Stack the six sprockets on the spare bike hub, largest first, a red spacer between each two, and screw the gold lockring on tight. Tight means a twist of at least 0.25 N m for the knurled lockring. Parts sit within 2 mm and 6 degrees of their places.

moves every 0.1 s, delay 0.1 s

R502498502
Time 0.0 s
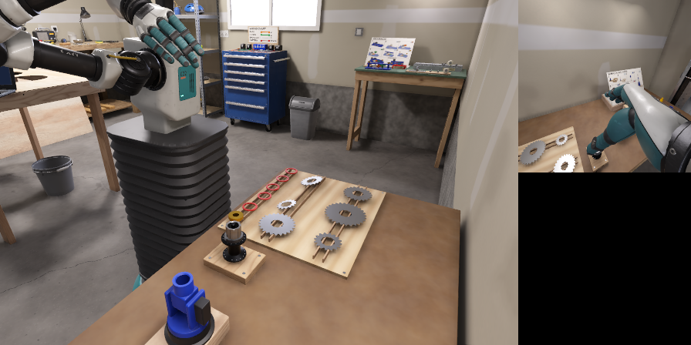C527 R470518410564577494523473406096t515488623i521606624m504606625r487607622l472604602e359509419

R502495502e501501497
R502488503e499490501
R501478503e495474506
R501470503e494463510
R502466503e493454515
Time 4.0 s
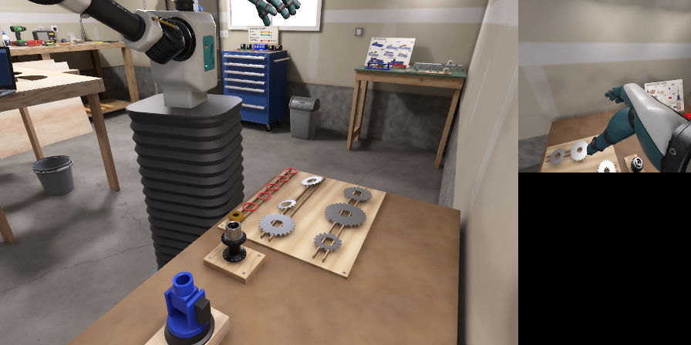C527 R512498436564576512544477413096t515488623i521606624m504606625r487607622l472604602e397478424

R511500524515493496500
R512499528518492495500
R512497531521491495500
R512494534525490495500
R512490536529490494500
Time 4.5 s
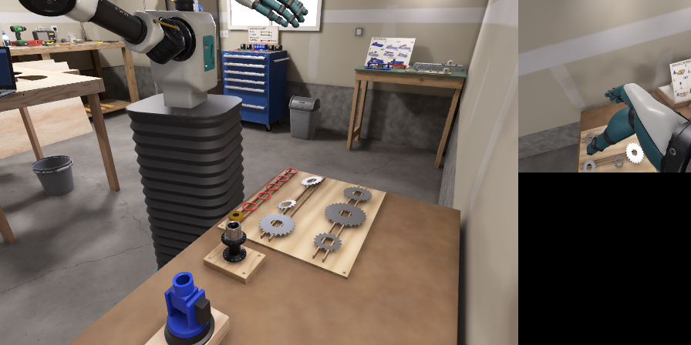C527 R517498450565561545556502417096t515488623i521606624m504606625r487607622l472604602e402486419

R511485537532489493500
R510479537535489493500
R508473534538489493500
R507467529541489493500
R505461524545489493500
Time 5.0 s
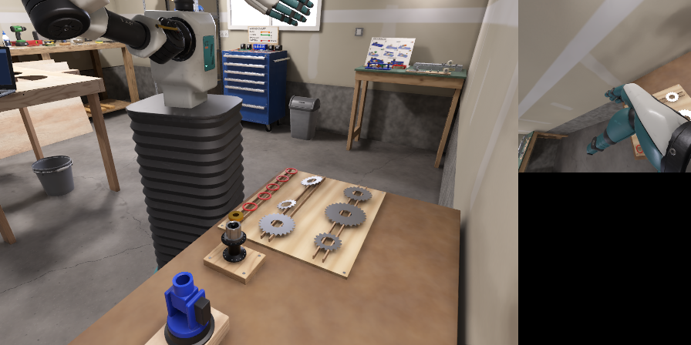C527 R520486468559515580571538441096t515488623i521606624m504606625r487607622l472604602e409498412

R505457514548490494500
R504454503551490495500
R505453490554490496500
R507455476557491498500
R510462463558492500500e523548499
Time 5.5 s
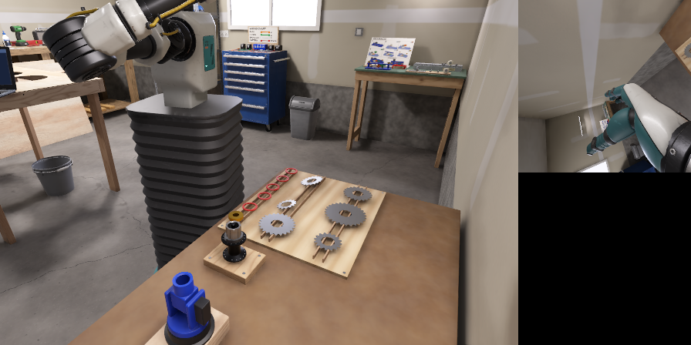C527 R521463466545443569580560498096t515488623i521606624m504606625r487607622l472604602e419517408

R512470451560492501500e524549503
R515481444559492503500
R517494442557491506500
R519505446554489508500
R521515451552488510500
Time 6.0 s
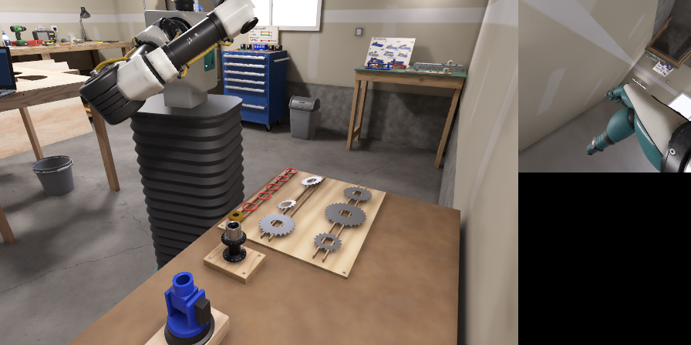C527 R527454440545411506573540555096t515488623i521606624m504606625r487607622l472604602e428535410

R522523458550487511500
R524530464548486511500
R526536471546485512500e513529513
R528541478544484513500
R530549486544482515500
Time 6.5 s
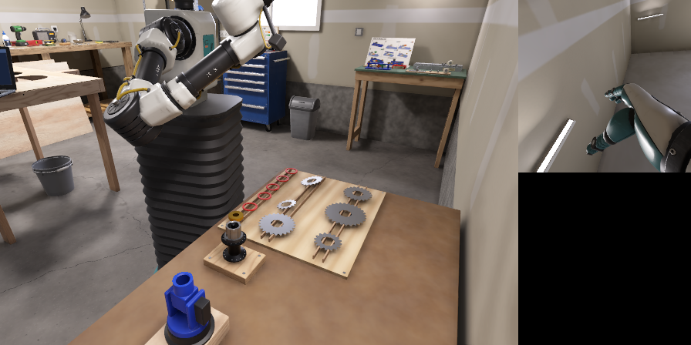C527 R538469418564438455553494584096t515488623i521606624m504606625r487607622l472604602e434549415

R531553493544482515500
R530555502542482515500
R528556511540481516500
R526557518540480517500
R524560524537481519500
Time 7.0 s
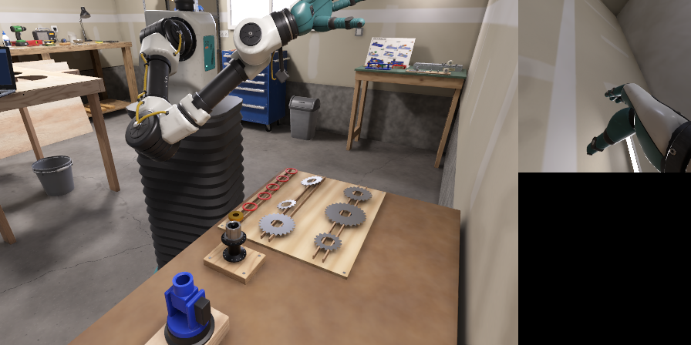C527 R554501418590499457534441573096t515488623i521606624m504606625r487607622l472604602e440564424

R523568526533484523500
R521574522524488527500
R517573513512493528500
R512569504502496527500
R506564499495497525500
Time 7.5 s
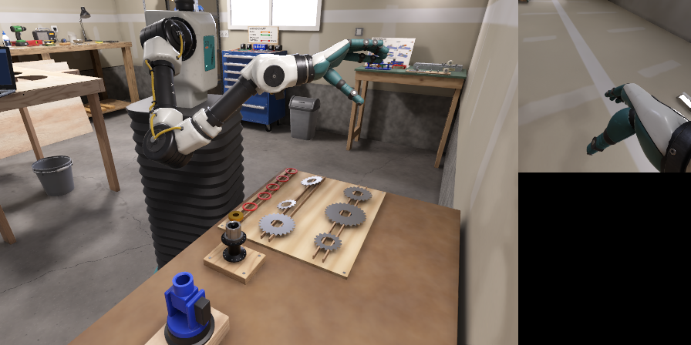C527 R563534426587544478548434557096t515488623i521606624m504606625r487607622l472604602e445572432

R501558497492496523500
R497555497491495522500
R495551499491494521500
R492546501492494520500
R491542503493493519500
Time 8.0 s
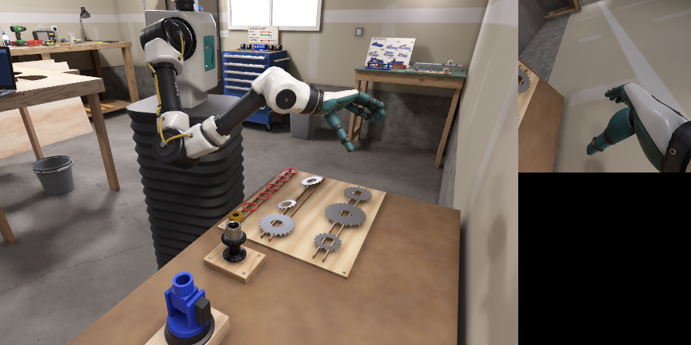C527 R562563425567570477563462568096t515488623i521606624m504606625r487607622l472604602e449576436

R489538504494492517500
R489534505495492515500
R488530506496492514500
R488526506497492513500
R489521506497492511500
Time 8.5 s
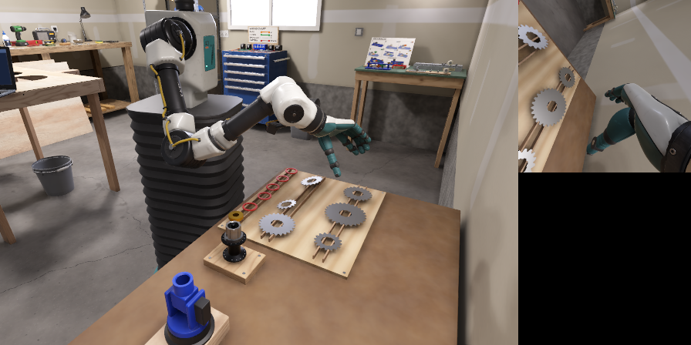C527 R556582427550584477560485578096t515488623i521606624m504606625r487607622l472604602e453578440

R490518505498493509500
R491514505498494507500
R492511505499495506500
R494508504499496505500
R496505503
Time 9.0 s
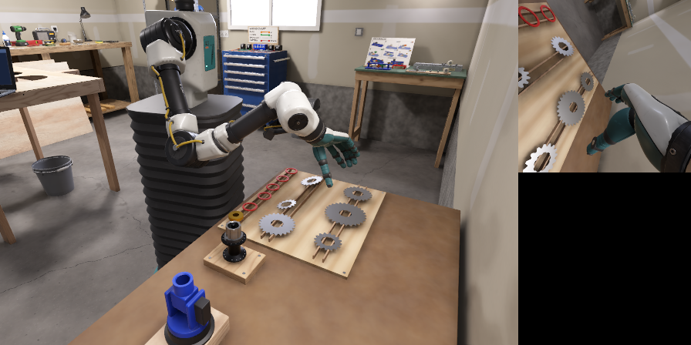C527 R552590429541589480553495585096t515488623i521606624m504606625r487607622l472604602e454579442

R498502502500499502500
hold
R499498502
hold
hold
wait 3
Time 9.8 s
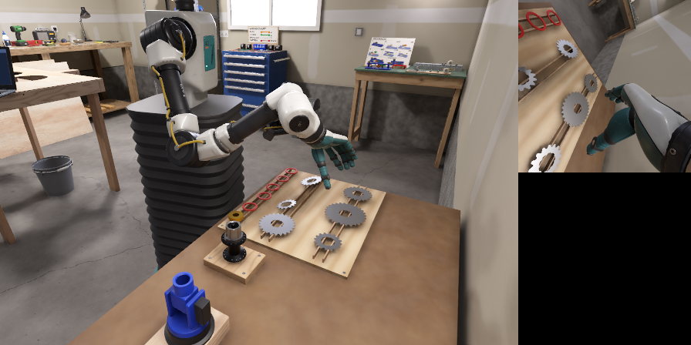C527 R551592429539590480552497586096t515488623i521606624m504606625r487607622l472604602e455579443

R499496502
hold
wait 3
Ri499500500m500493500r500499500
Ri497500500m500467494r500480501l501492504
Ri495500500m501444473r501448487l503463506
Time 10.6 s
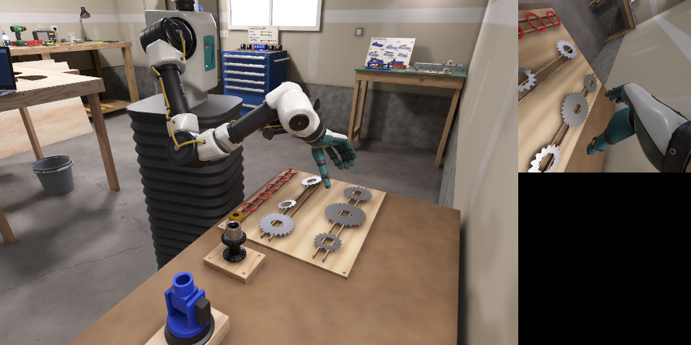C527 R551591429539590480552497586096t515488623i521606624m504602625r487606622l472604602e455579443

Ri495500500m502448456r502437457l507439486
Rm502471460r502456447l506445457
Rm501491477r502484459l505472452
Rm501497492r501498486l501496471
Rm500499494r500500498l500501491
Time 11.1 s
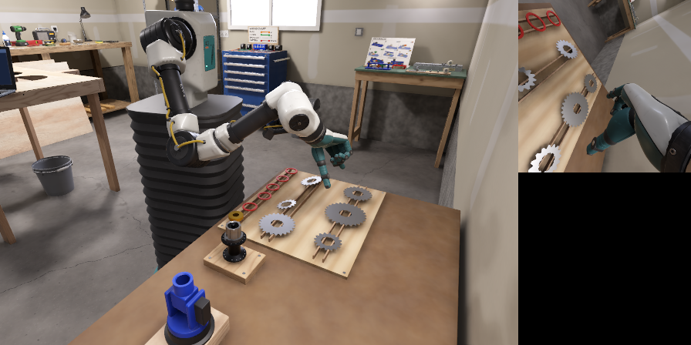C527 R551591429539590480552497586072t515488623i515605624m506544579r490540570l479538564e455579443

Rm500500496r500500498
R500499501t500508502i500486502r500501496l500500498
R501500500501503501500t500512501i500483498l500500499
R502503498503506502500t500512501i500484496
R503508495504509503500t500510498i500488486
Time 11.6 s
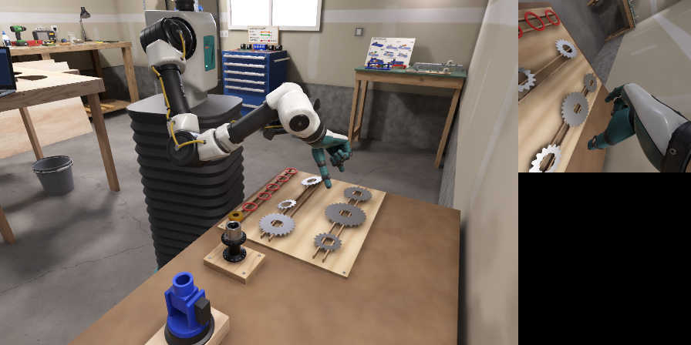C527 R551592429538591480554496584055t515497625i515590624m506543574r490540566l479539560e455579443

R504514493504510504500t500509493i501490485
R505518491505511504500t500512486i500496492
R505519491505511504500t501511486i500499498
R504518490504510503500t500505499i500497498m500500499l500500499
R504514492502508502500t499500500i500498497m500501500l501500500
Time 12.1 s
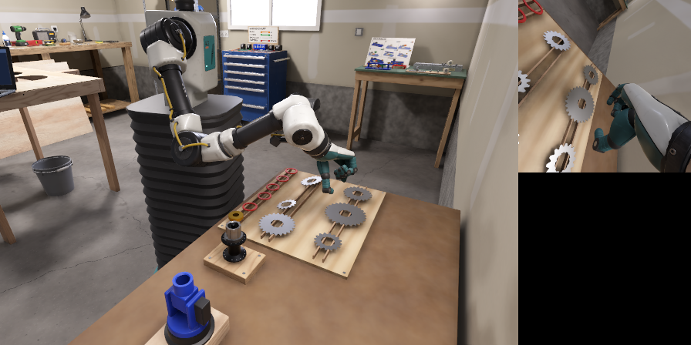C527 R553600425528594482567494574033t516514611i515580611m506543574r490540566l479539560e457580445

R502508496t499499499i500501500m500501500l501500500
Rt500504495i500499501m500500499r500500499l500500499
Rt500502494i500500499m500499500r500500501l499500500
R499498501500500500500t500501501i501497498r500500499
Rt500503502i501495497m500500497r500500497l500501498
Rt500500498i500501499m500500501r500500501l501500500
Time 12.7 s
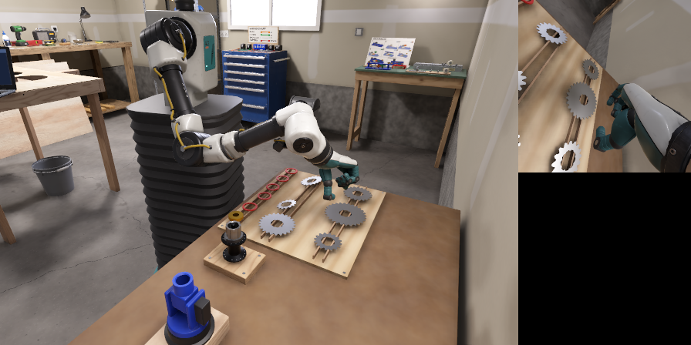C527 R554603423526595482571493570029t515515610i516577608m506543574r490540566l478539559e458580446

Ri499503500m500500501r500500501l501500501 B501504497
Ri499504501l500500501 B502514491
Rl500500501 B503528483
B505541475
B507551468
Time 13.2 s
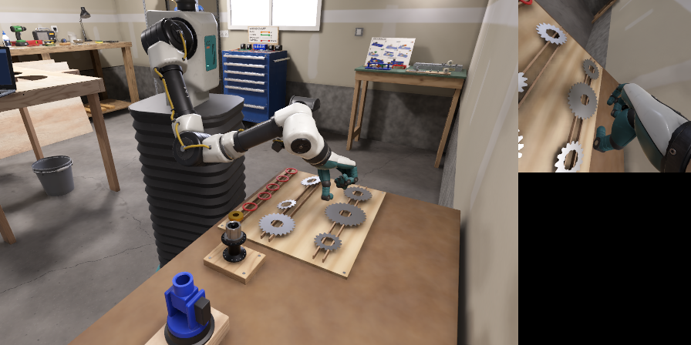C527 R553604424526595482573493568030t516516607i516578608m506543574r490540566l478539559e458580451

B509559463
B510563460
B510564460
B510564460
B509558463
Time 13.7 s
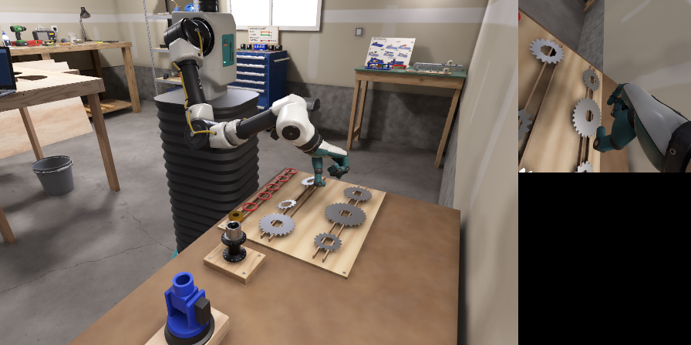C527 R552603439523595478581493558030t516516607i516578608m506543574r490540566l479539560e461580477

B508552466
B506543473
B504532480
B502518489
hold
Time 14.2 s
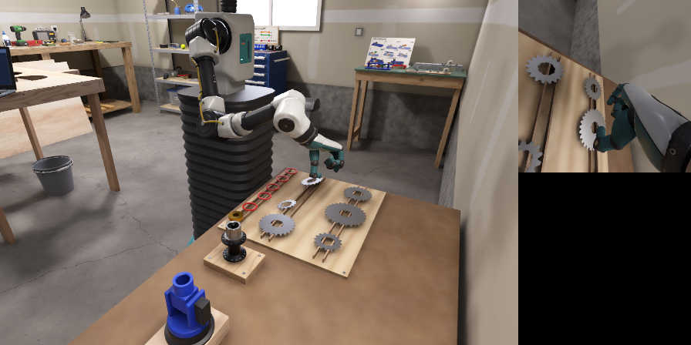C527 R552603450520595476587494549030t516516607i516578608m506543574r490540566l479539560e465580497

hold
hold
hold
hold
hold
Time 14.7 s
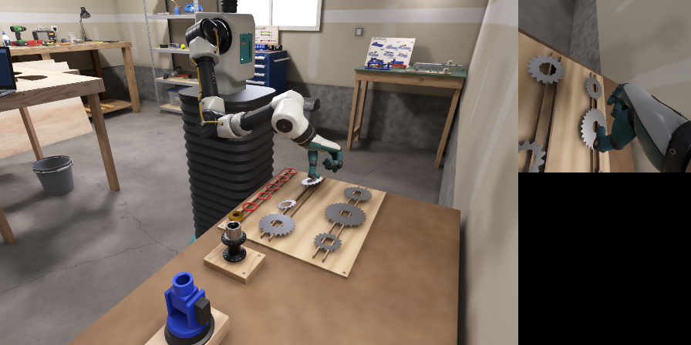C527 R551604450520595476587493548030t516516607i516578608m506543574r490540566l479539560e465580499

hold
hold
hold
R500499500502503500500
R501500498504506501500
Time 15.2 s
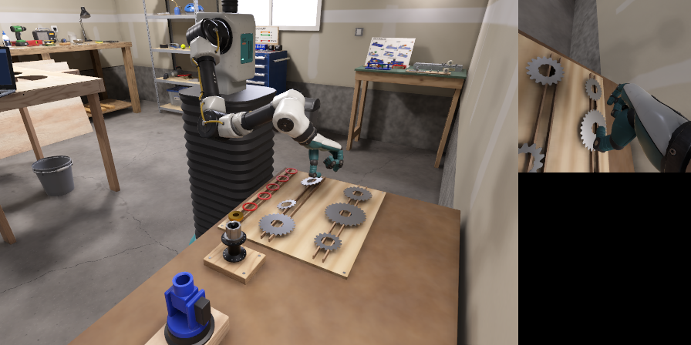C527 R552603450520595476587493548030t516516607i516578608m506543574r490540566l479539560e466580499

R502504495506510502500
R503509493507512502500
R503514491508514502500
R503516488509516503500
R503517487509516503500
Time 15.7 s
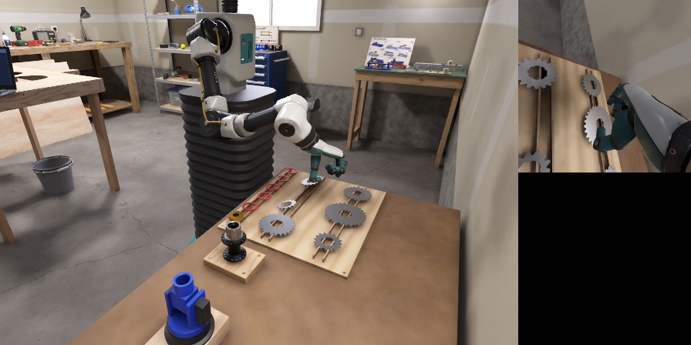C527 R553608447514598484595492530030t516516607i516578608m506543574r490540566l479539560e469579499

R504519486508516504500
R504519486507516504500
R504518486507515504500
R503515487506514504500
R503512488505512504500
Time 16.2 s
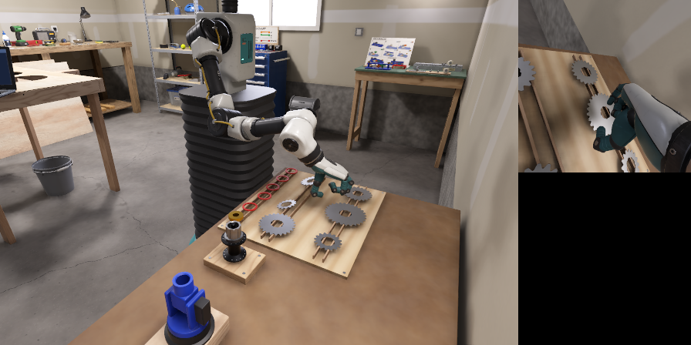C527 R554617441505600494600495506030t516516607i516578608m506543574r490540566l479539560e475577499

R502509490503509503500
R502506491502507502500
R501503495
hold
hold
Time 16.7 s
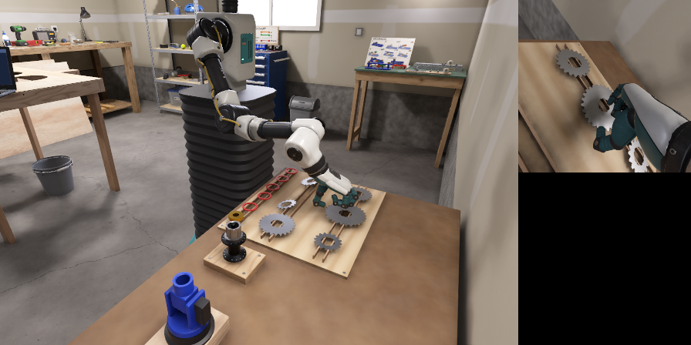C527 R555622436500600501600500491030t516516607i516578608m506543574r490540566l479539560e481574497

hold
R499494499500504499500
R498490495500509499500
R497485492501514497500
R497482492501517496500
R496481492502519496500
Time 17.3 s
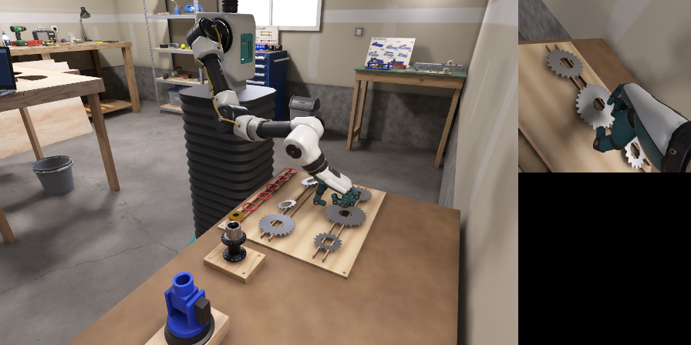C527 R554619433503600501598497478030t516516607i516578608m506543574r490540566l479539560e478575498

R496481492502520496500
R497483493503520496500
R498485494502519497500
R498490496502516498500
R499494498502513498500
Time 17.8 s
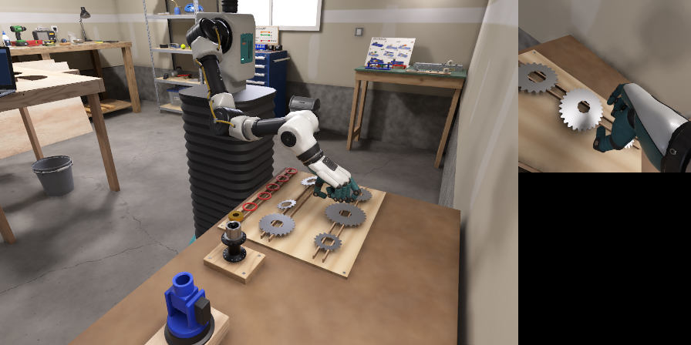C527 R553612429509600503587493451030t516516607i516578608m506543574r490540566l479539560e476577499

R499497499501508498500
hold
hold
hold
B496499505
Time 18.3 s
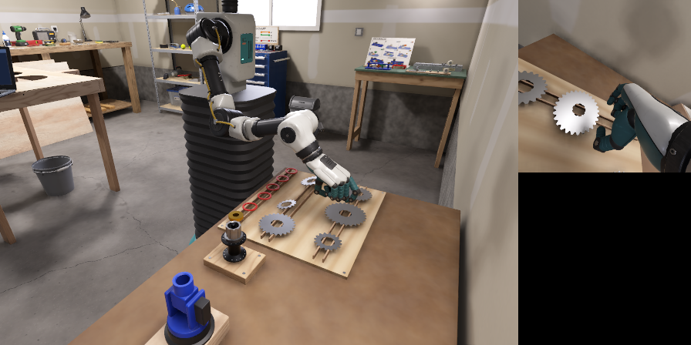C527 R553611428512599503580492440030t516516607i516578608m506543574r490540566l479539560e475578500

B486496518
B473492536
R496496503500500500500 B461488551
B453485561
B452485562
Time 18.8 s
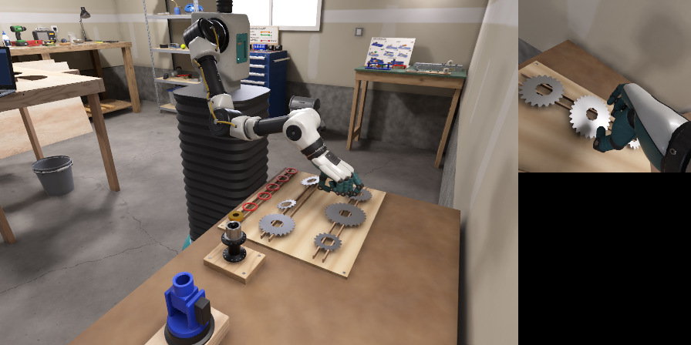C527 R558611439511599504585493448030t516516607i516578608m506543574r490540566l479539560e473578503

B457487556
R503500500 B468490543
B481494525
hold
hold
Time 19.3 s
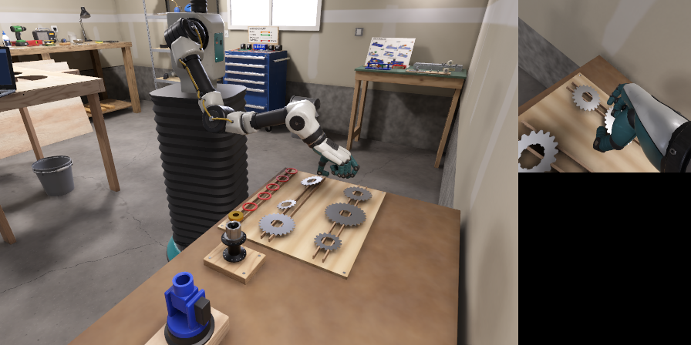C527 R561611460511599506593492463030t516516607i516578608m506543574r490540566l479539560e469578509

hold
hold
hold
hold
hold
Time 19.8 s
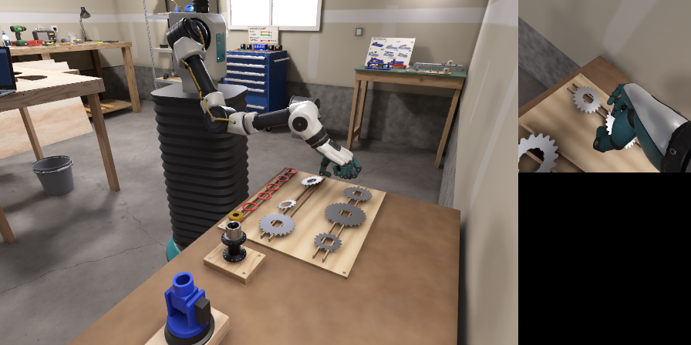C527 R563611460510599506593493463030t516516607i516578608m506543574r490540566l479539560e469578508

hold
hold
hold
hold
R499498500500504499500
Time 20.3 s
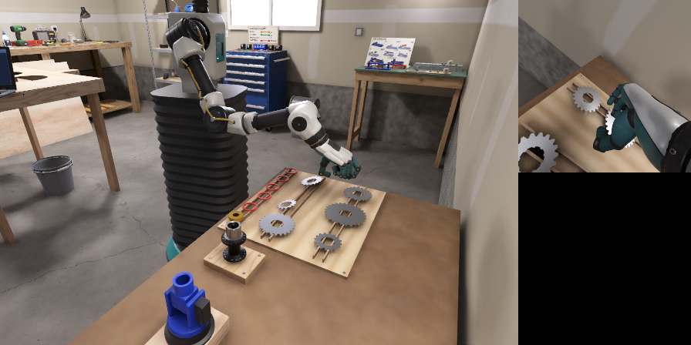C527 R563611460510599506593493463030t516516607i516578608m506543574r490540566l479539560e469578508

R499498499500509499500
R499499499500513498500
R499500498500516498500
R499502497501519497500
R500502495501520497500
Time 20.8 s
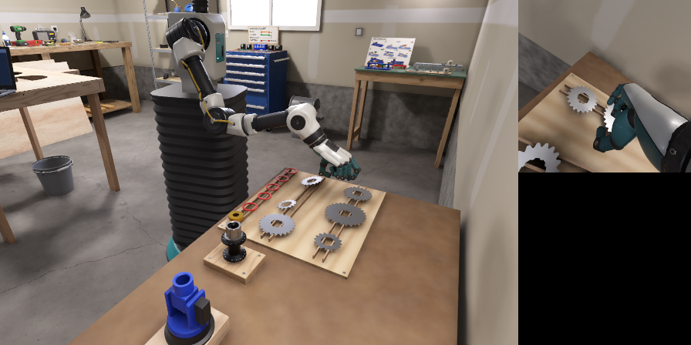C527 R563612459514599505582491444030t516516607i516578608m506543574r490540566l479539560e469580512

R499504494502521497500
R499504494502520497500
R499504494502520496500
R500505494502520497500
R500506494502520497500
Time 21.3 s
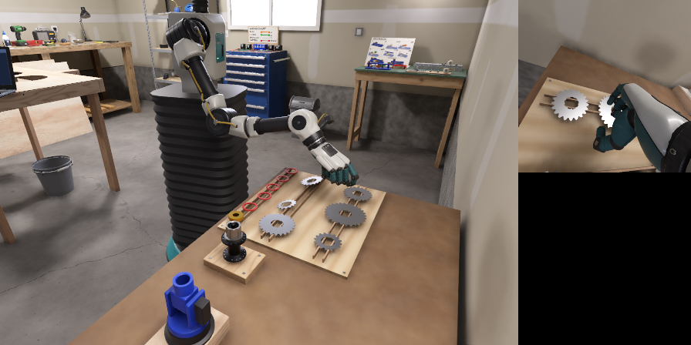C527 R563614455521598503561489422030t516516607i516578608m506543574r490540566l479539560e470581515

R500505493502520497500
R500505493503520496500
R499505493503520496500
R499506493504520496500
R499506492504520496500
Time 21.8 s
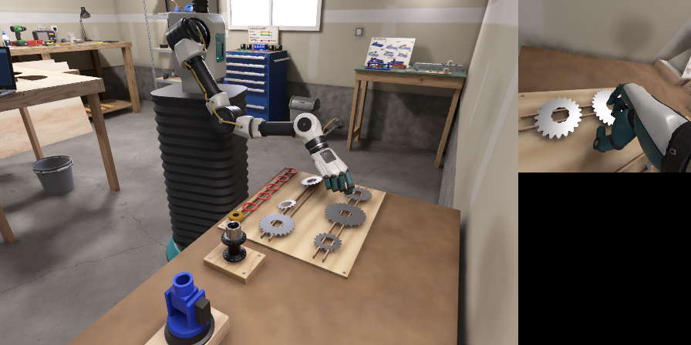C527 R563618451527596500528492404030t516516607i516578608m506543574r490540566l479539560e475580518

R500505492504520496500
R499506492504519496500
R500505492504517497500
R499504492504514497500
R500502493503511498500
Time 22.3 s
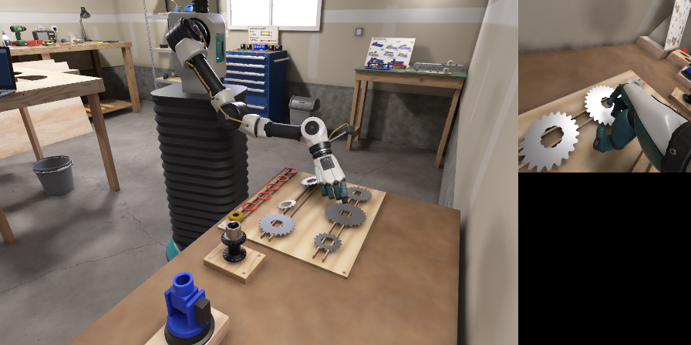C527 R563621447532595498501497400030t516516607i516578608m506543574r490540566l479539560e479577518

R499502494502509498500
hold
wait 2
R499498501
hold
R500502501
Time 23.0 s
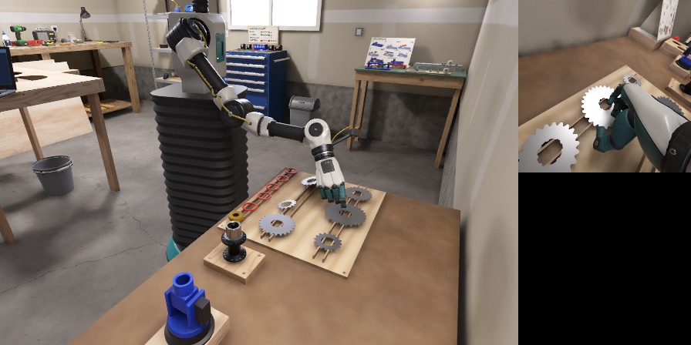C527 R563622445534594497491500400030t516516607i516578608m506543574r490540566l479539560e483574517

R501508500
R502512501
R502511501
R501506501
R500501501
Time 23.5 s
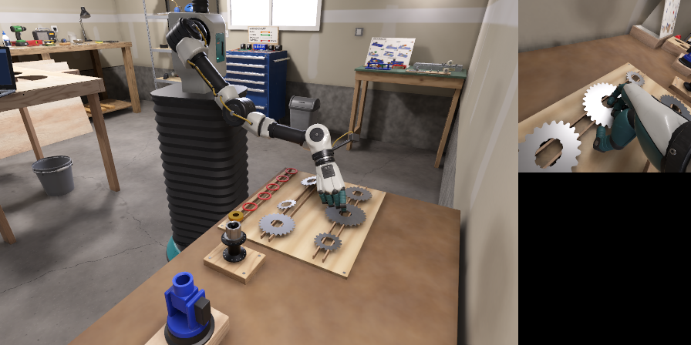C527 R564627444534594497491500400030t516516607i516578608m506543574r490540566l479539560e484573518

hold
hold
Rt501511499i501489500
Rt500502500i500498500m500500499l500500499
Rt501502500i501496500m500501500l501500500
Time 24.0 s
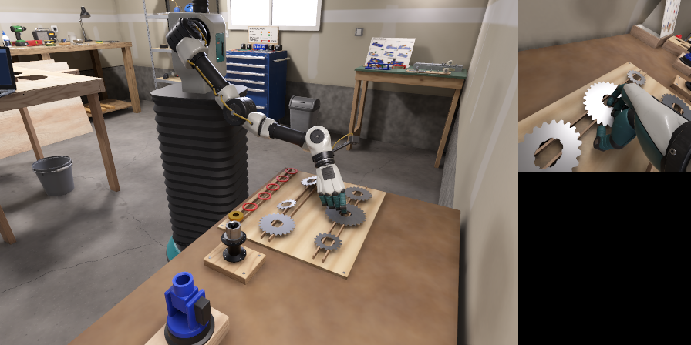C527 R564628444534594497491500400023t516520607i516574608m506543574r490540566l479539560e485573518

Ri500499499
R499499501t500501499i501495499m500500499r500500499l500500499
Rt500504499i501494498m500500497r500500497l500500497
hold
R499498502t500502500i500496499m500500497r500500497
Rt500503499i500495499m500500497r500500497l500501498
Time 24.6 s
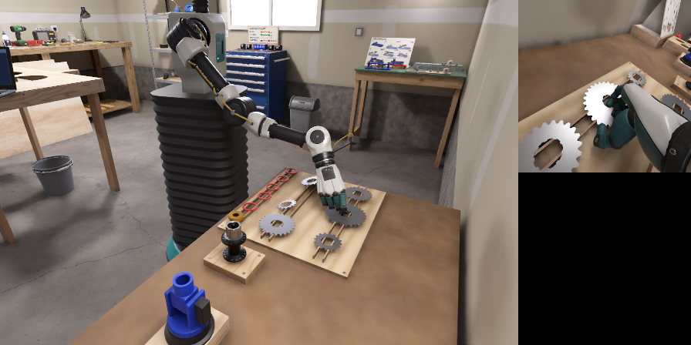C527 R564628444534594497491500400022t516521606i517572607m506544572r490540563l479539557e485572517

R499499502m500500497
R499500502m500500497r500501498l500501498
hold
R500501502
R499500502
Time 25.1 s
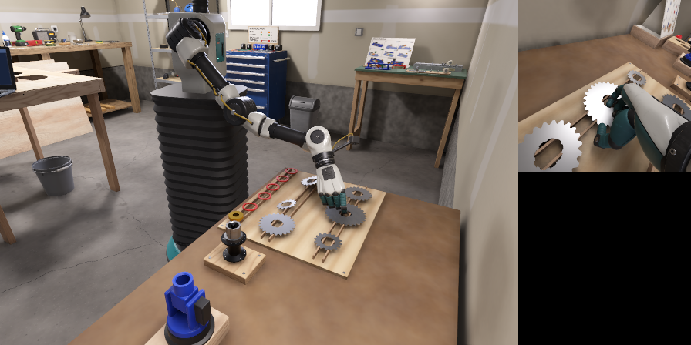C527 R565628444534594497491500400022t516521606i517572607m506544567r490541560l478540554e485572517

Rm500500501
hold
R499500502
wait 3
R499498502
R499497502
R499494502
R499491502
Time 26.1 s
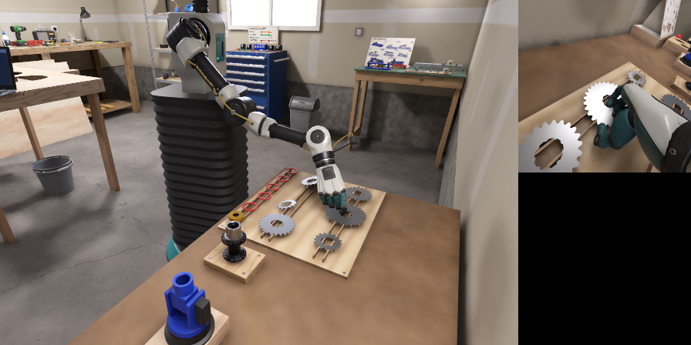C527 R565628444534594497491500400022t516521606i517572608m506544568r490541560l478540554e485572518

R499487502
R499484501t500504499i501493498m500500499
R499483500m500500497r499501498l500501498
R499485500
R499490501t500503500i500497500m500500497r500501498
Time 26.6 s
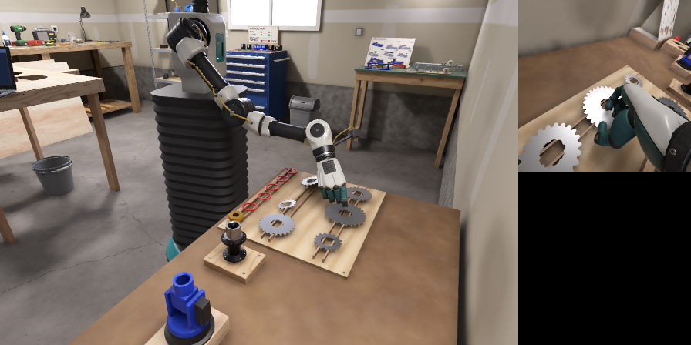C527 R564622445534594497491500400015t516525605i518565606m506544566r490541559l478541553e484573517

Rt500498501i499501501m500500508r500499507l501498507
Rt501501500i500499500m500500508r500499506l501498506
Rt501500501i500503501m500500506r500499504l500499503
R497497500499501500500t500494501i499511501m500500502r500500502l500500502
R488496498498503499500t498490502i498513501m500500502
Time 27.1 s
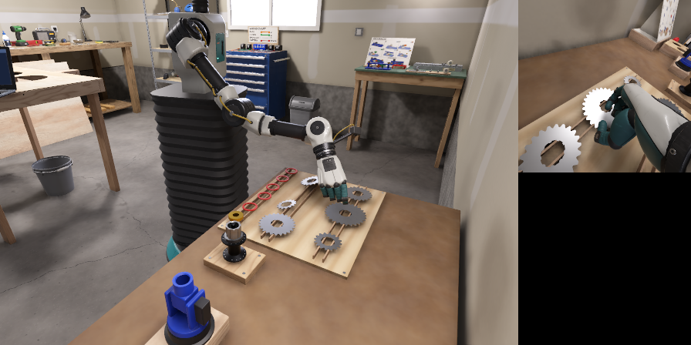C527 R564621444534594496491500400016t517525606i518568607m506544572r490541564l479540558e483573517

R479494496497507499500t498490501r500500502
R473493495496511498500t499495500i499505500
R472491494494515497500
R471491494493517497500
R471490494494519497500
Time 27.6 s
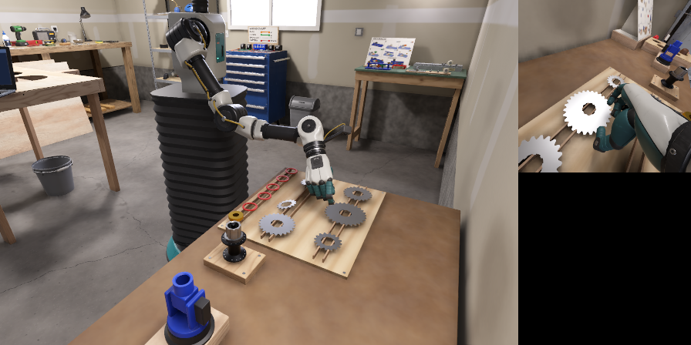C527 R554619441535592485475494403030t516516607i516578608m506544574r490541566l479539560e477579518

R471490494497519497500
R472490493499520497500
R471490492500520498500
R472490492501520498500
R472490493501520498500
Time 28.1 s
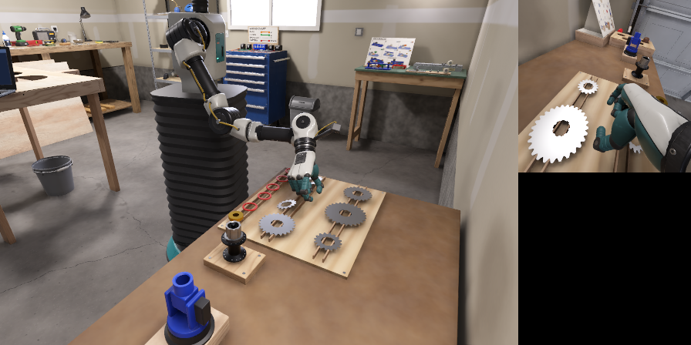C527 R540615437532590470445492417030t516516607i516578608m506544574r490541566l479539560e472581517

R472491494501519498500
R472491493503519499500
R472491492506519500500
R474492492507518501500
R474494492507516502500
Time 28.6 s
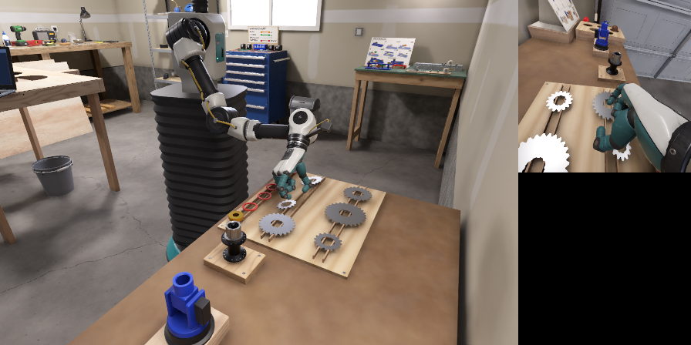C527 R527611433524591466422498438030t516516607i516578608m506544574r490541566l479539560e470580513

R475497493506512502500
R478498494504509502500
R486499497
R494498499501502500500
hold
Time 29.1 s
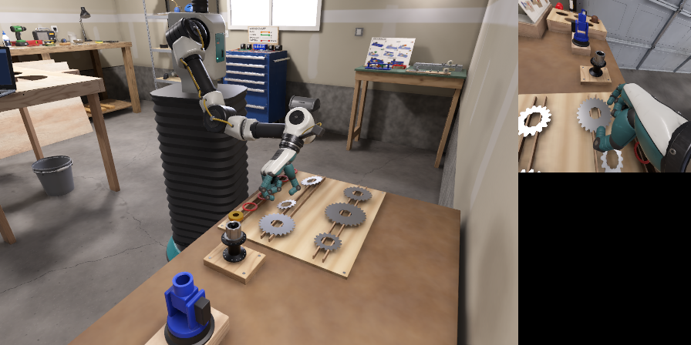C527 R517611430516594470413500451030t516516607i516578608m506544574r490541566l479539560e469577507

hold
hold
B504500505
B512500515
B523501529
R504500501500500501500 B532502540
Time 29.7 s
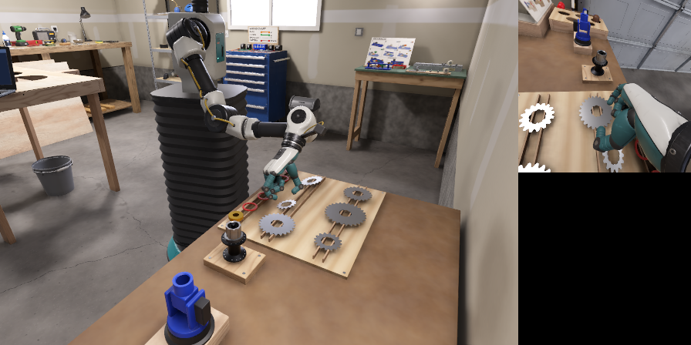C527 R521610431518594470413501450030t516516607i516578608m506544574r490541566l479539560e473577507

B538503548
B542503553
B541503553
B538503549
B531502540
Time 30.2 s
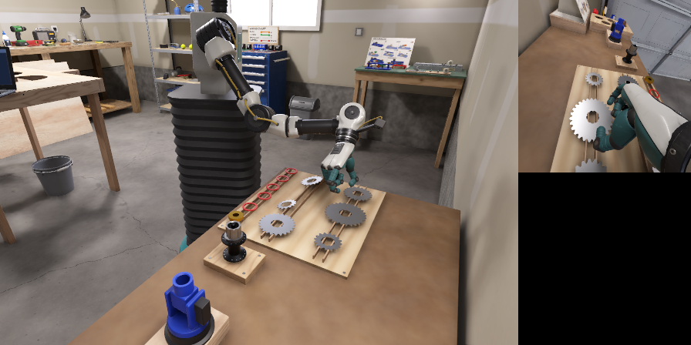C527 R568611443522594474423500436030t516516607i516579608m506544574r490541566l479539560e506577510

B522501528
B511501513
R496497500
hold
hold
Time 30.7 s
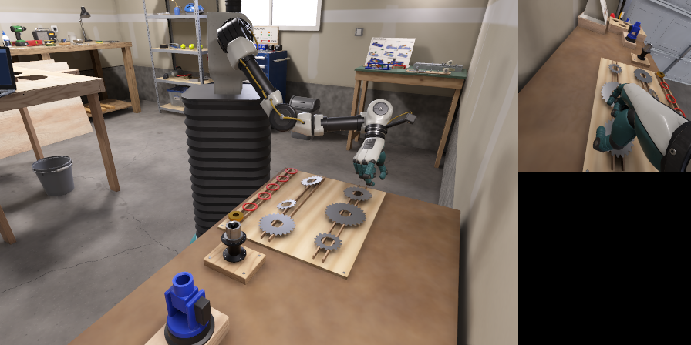C527 R590611452524594475429500430030t516516607i516579608m506544574r490541566l479539560e522577513

hold
hold
hold
hold
hold
